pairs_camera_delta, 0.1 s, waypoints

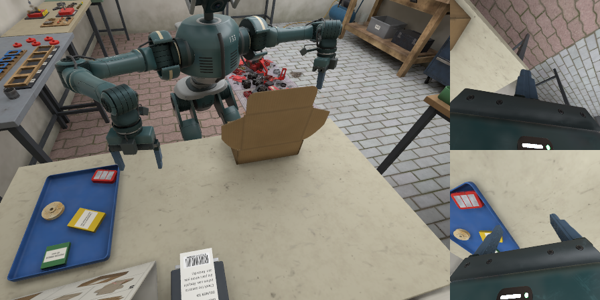R -247 44 636, -2 76 64, 100 -4 8, 99. L 398 -270 909, 7 78 62, 62 -52 59, 0. Base. Camera 618, 1 -68 -73

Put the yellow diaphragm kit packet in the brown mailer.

R: position x=-40 y=+14 z=-14 rotation rx=+0.1 ry=+0.0 rz=-0.2 | L: position x=+0 y=+0 z=+0 rotation rx=+0.2 ry=+0.3 rz=+0.1 grip=+1 | base forward=+1 left=-1 turn_left=+0.1
